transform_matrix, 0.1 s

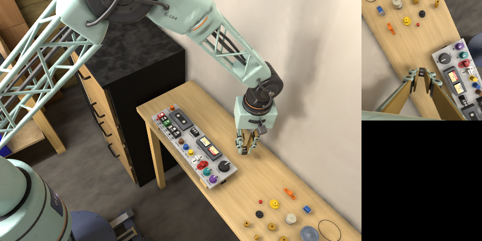R 832 -276 87, 2 0 -100, -83 55 -1, 19. Base. Camera 331 -625 947, 33 54 -78, 84 -55 -2
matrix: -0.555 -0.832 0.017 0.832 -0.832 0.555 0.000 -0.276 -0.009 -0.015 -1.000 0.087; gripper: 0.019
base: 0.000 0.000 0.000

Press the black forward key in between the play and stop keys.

matrix: -0.685 -0.729 -0.002 0.803 -0.729 0.685 0.000 -0.230 0.001 0.002 -1.000 0.108; gripper: 0.011
